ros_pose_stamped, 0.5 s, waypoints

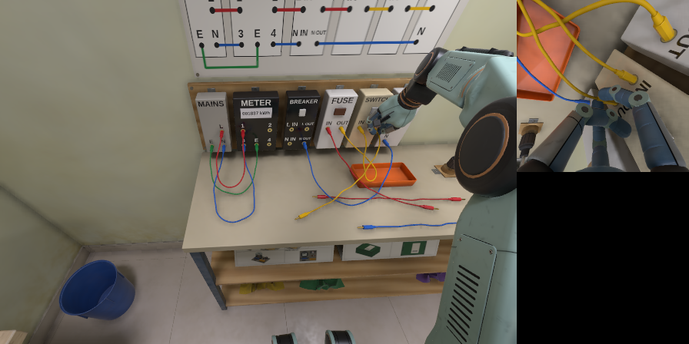R 631 -219 136, 40 1 -91, 91 0 40, 16, tips 0 28 103, 9 -4 141, -8 -4 140. Base. Camera 75 205 535, 70 -4 -72, -6 -100 0
pose: {position: {x: 0.6312, y: -0.2188, z: 0.1363}, orientation: {x: 0.690, y: 0.694, z: 0.150, w: 0.142}}
gripper: {position: 0.0155}
thumb: {thumb_x: 0.0000, thumb_y: 0.0282, thumb_z: 0.1026}
index: {index_x: 0.0089, index_y: -0.0039, index_z: 0.1405}
middle: {middle_x: -0.0085, middle_y: -0.0038, middle_z: 0.1399}
base: {forward: 0.0000, left: 0.0000, turn_left: 0.000}

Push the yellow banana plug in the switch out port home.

pose: {position: {x: 0.6312, y: -0.2188, z: 0.1363}, orientation: {x: 0.687, y: 0.697, z: 0.151, w: 0.142}}
gripper: {position: 0.0266}
thumb: {thumb_x: 0.0000, thumb_y: 0.0283, thumb_z: 0.1006}
index: {index_x: 0.0188, index_y: 0.0020, index_z: 0.1399}
middle: {middle_x: -0.0178, middle_y: 0.0019, middle_z: 0.1393}
base: {forward: -0.0001, left: 0.0002, turn_left: 0.000}
